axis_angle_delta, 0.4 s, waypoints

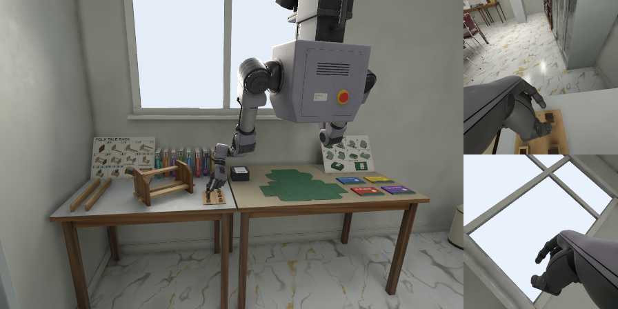R 578 -315 1440, 78 -12 -61, 63 11 77, 11, tips 15 28 124, 22 65 125, 5 43 74, -11 40 66, -27 38 59. L 453 287 868, 17 39 -91, 96 13 24, 15, tips 15 -25 124, 22 -67 125, 5 -43 74, -11 -40 66, -27 -38 59. Base. Camera -797 557 1438, 92 -28 -28, -29 -96 2

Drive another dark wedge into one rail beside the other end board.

right position: 0.0 0.0 0.0; gripper: 1.2; thumb: 0.0 0.0 0.0; index: 0.0 0.0 0.0; middle: 0.0 0.0 0.0; ring: 0.0 0.0 0.0; little: 0.0 0.0 0.0
left position: 0.0 0.1 -0.3; gripper: 1.5; thumb: 0.0 -0.1 0.0; index: 0.0 0.0 0.0; middle: 0.0 -0.1 0.0; ring: 0.0 0.0 -0.1; little: 0.0 0.0 0.0
base: 0.0 0.0 0.0
